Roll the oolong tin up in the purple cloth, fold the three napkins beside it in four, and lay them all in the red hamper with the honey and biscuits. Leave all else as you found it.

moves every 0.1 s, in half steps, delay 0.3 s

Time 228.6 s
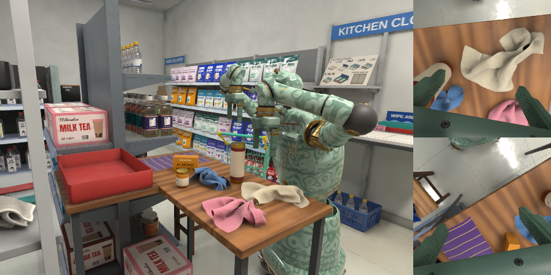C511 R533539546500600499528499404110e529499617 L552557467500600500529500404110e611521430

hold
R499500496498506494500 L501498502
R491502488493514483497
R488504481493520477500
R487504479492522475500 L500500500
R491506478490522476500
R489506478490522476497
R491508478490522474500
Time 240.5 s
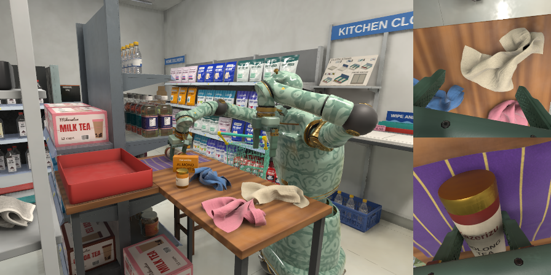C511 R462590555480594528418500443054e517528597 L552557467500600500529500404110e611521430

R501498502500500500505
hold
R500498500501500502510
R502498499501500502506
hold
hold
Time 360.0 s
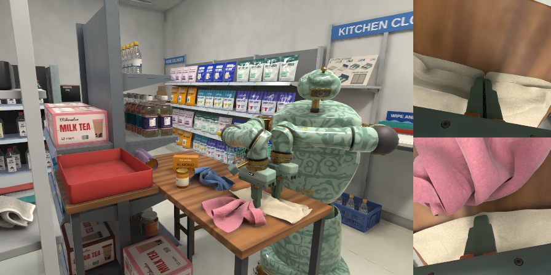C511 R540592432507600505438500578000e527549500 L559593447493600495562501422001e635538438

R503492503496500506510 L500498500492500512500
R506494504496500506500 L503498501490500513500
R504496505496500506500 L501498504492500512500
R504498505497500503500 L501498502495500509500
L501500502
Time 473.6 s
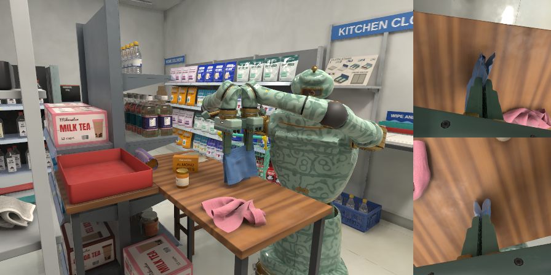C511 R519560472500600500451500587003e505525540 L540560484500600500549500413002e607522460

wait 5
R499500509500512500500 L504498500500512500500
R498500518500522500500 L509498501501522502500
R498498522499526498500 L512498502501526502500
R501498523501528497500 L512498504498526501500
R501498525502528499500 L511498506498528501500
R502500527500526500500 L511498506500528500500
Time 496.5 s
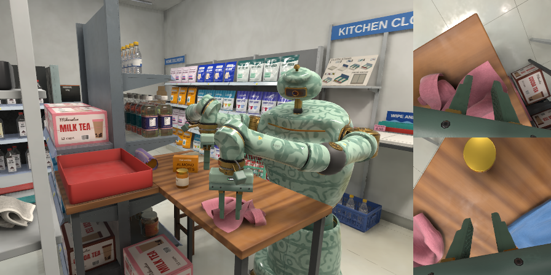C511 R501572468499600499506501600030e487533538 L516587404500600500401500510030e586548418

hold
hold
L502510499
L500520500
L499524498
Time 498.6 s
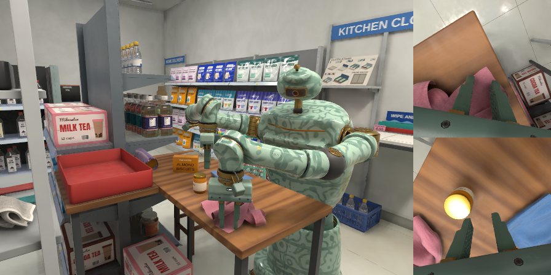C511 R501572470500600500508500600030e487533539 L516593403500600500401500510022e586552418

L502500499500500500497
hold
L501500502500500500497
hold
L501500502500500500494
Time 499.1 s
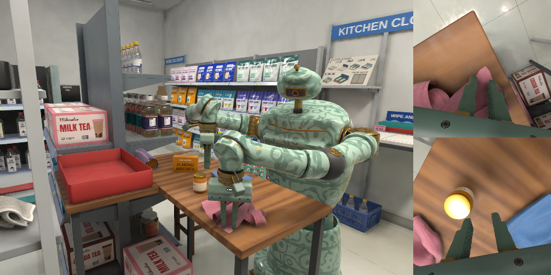C511 R501572470500600500508500600030e487533539 L516593403500600500401500510017e586552418

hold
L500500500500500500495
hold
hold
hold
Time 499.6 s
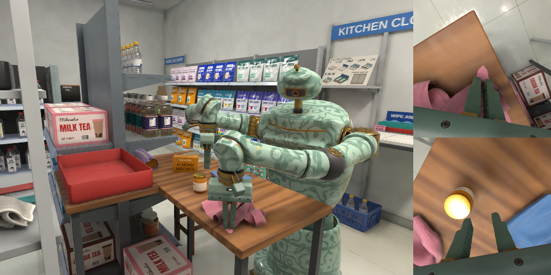C511 R501572470500600500508500600030e487533539 L516593403500600500400500510006e586552418

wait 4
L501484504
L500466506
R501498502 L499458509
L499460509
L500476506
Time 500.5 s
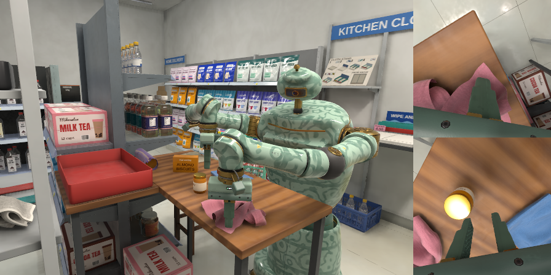C511 R501572470500600500508500600030e487533539 L516592403500600500400500510000e586551418

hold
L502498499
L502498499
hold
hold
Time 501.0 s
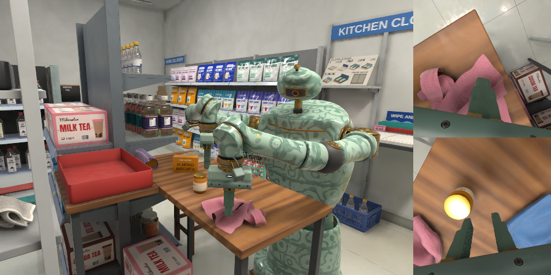C511 R501572470500600500508500600030e487533539 L516585405500600500401500510000e585547419

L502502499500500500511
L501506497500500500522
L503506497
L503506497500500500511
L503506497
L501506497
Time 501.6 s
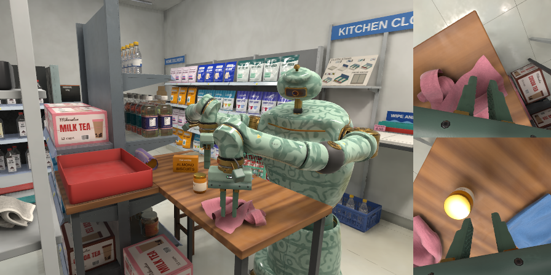C511 R501572470500600500508500600030e487533539 L516586404500600500401500510022e585548419

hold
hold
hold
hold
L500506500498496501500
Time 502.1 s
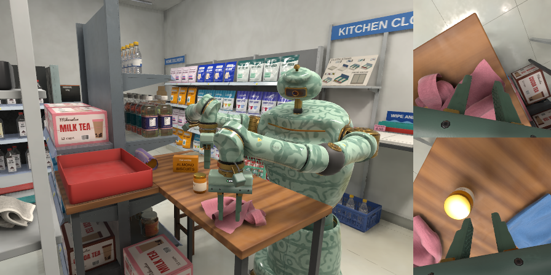C511 R501572470500600500508500600030e487533539 L516588404500600500401500510033e585549419

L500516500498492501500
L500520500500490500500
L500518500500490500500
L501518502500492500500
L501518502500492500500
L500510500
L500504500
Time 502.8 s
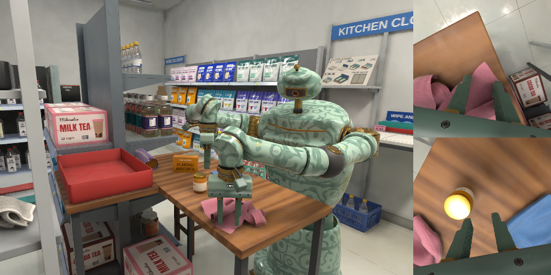C511 R501572470500600500508500600030e487533539 L516592403500600500400500503033e586551418

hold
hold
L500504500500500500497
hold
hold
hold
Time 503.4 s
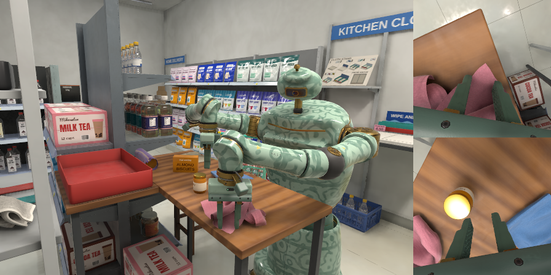C511 R501572470500600500508500600030e487533539 L516594403500600500400500500032e586552418

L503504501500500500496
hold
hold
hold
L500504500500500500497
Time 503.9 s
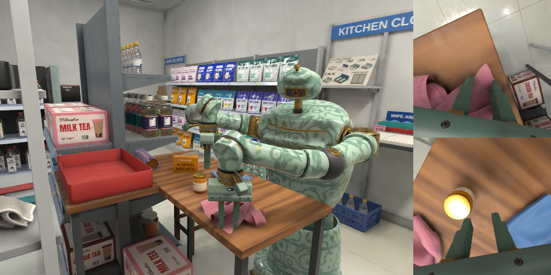C511 R501572470500600500508500600030e487533539 L516594403500600500400500500026e586552418

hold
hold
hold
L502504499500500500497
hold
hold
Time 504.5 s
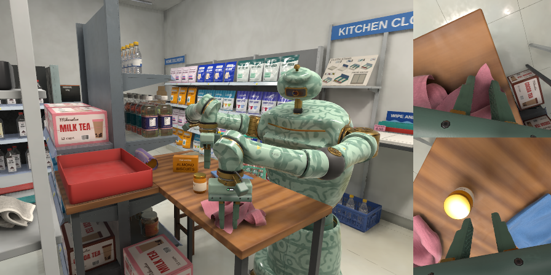C511 R501572470500600500508500600030e487533539 L516594403500600500400500500023e586552418

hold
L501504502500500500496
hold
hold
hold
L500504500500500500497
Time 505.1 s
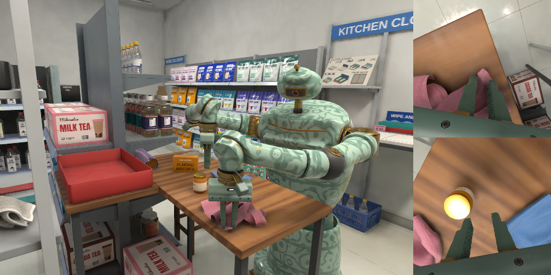C511 R501572470500600500508500600030e487533539 L516594403500600500400500500017e586552418

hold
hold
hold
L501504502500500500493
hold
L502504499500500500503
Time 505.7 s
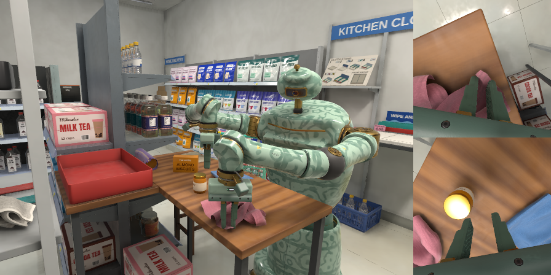C511 R501572470500600500508500600030e487533539 L516594403500600500400500499014e586552418

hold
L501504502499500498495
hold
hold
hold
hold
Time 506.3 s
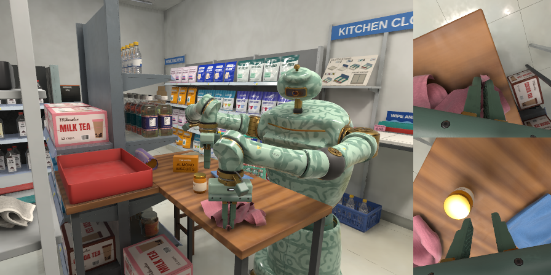C511 R501572470500600500508500600030e487533539 L516594403500600500400500499002e585552419

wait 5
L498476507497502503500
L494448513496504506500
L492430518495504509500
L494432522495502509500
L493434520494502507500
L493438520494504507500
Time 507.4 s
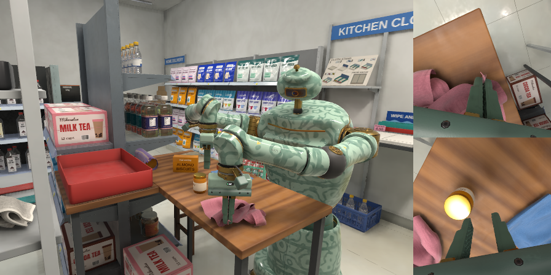C511 R501572470500600500508500600030e487533539 L515587405497600498400497501002e586548418

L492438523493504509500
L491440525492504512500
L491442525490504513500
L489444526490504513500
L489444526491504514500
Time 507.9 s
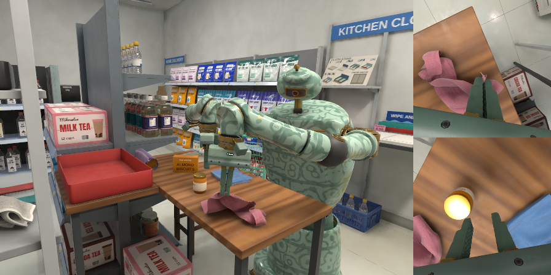C511 R501572470500600500508500600030e487533539 L513571410490599492401490504002e587541418

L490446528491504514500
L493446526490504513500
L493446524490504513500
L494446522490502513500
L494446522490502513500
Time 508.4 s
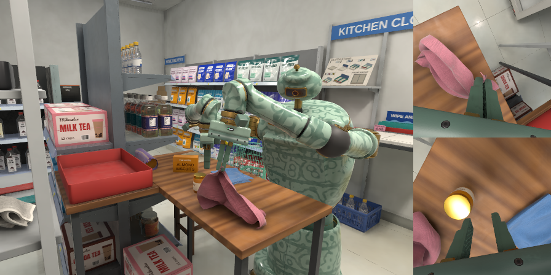C511 R501572470500600500508500600030e487533539 L510556417477596484403479509002e587535418

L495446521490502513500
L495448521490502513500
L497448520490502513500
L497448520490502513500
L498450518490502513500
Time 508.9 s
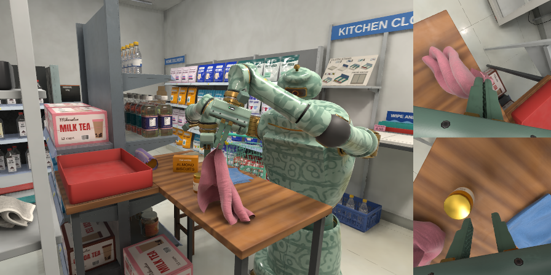C511 R501572470500600500508500600030e487533539 L508541423465590475406468514002e588526420

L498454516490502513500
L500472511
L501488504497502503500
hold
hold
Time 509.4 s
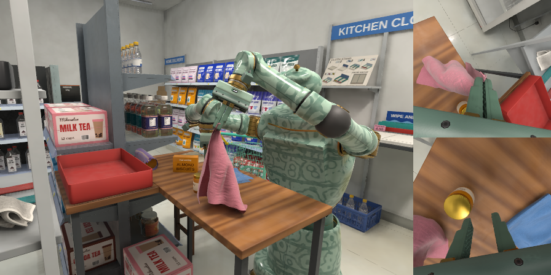C511 R501572470500600500508500600030e487533539 L507529427456584468410460518002e588522422

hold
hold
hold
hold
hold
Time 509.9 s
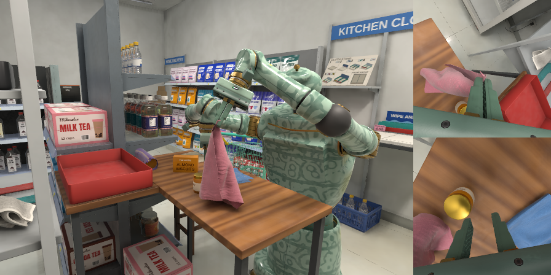C511 R501572470500600500508500600030e487533539 L507528428454583468411459520002e588521422

hold
hold
hold
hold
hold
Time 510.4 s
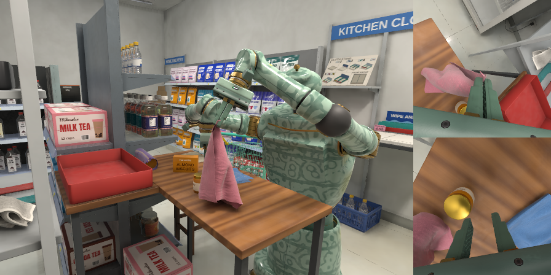C511 R501572470500600500508500600030e487533539 L507528428454583468411459520002e588521422

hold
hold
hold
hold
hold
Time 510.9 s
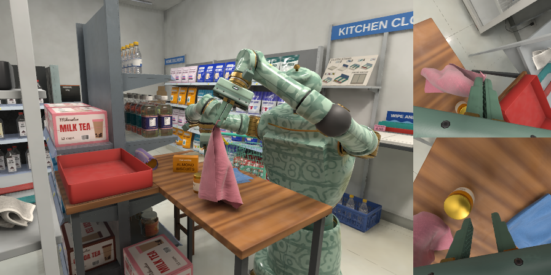C511 R501572470500600500508500600030e487533539 L507528428454583468411459519002e588521422

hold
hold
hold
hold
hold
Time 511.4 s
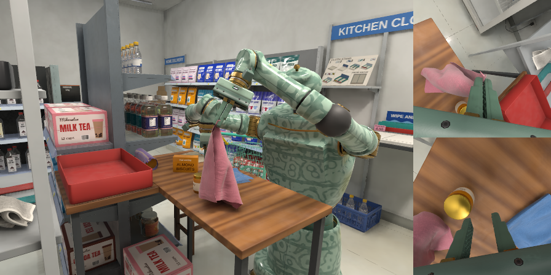C511 R501572470500600500508500600030e487533539 L507528428454583468411459519002e588521422

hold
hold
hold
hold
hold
